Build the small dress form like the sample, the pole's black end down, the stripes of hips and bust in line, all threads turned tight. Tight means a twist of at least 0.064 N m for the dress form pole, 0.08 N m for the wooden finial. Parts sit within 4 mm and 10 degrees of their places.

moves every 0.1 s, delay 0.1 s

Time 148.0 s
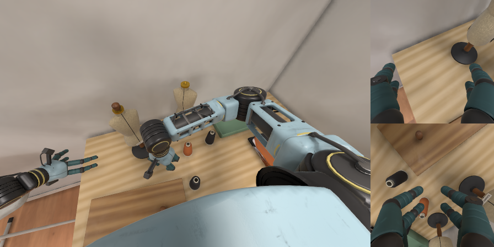C555 R479630285498600502407497537031t519476631i519523631m481524631r481476631e549576318 L384636295514571570598500481112t519573627i519427627m481427627r481573627e377540205 E481555

R493546441499500500500
R493545441499500500500
R494545441499500499500
R495545441
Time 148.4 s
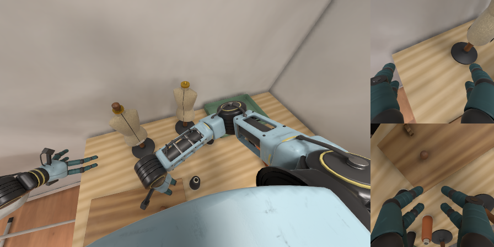C555 R477645266499600501407499537032t519476631i519524631m481524631r481476631e539586311 L384636295514571570598500481112t519573627i519427627m481427627r481573627e377540205 E481555

R496541446e473525471
R497534454499499500500e478520474
R498524467e485513481
hold
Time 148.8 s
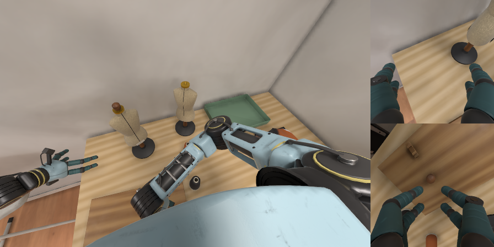C555 R476656252500600501407500536032t519476631i519524631m481524631r481476631e532592304 L384636295514571570598500481112t519573627i519427627m481427627r481573627e378540205 E481555

R501505492499500500500
R501501497
hold
hold
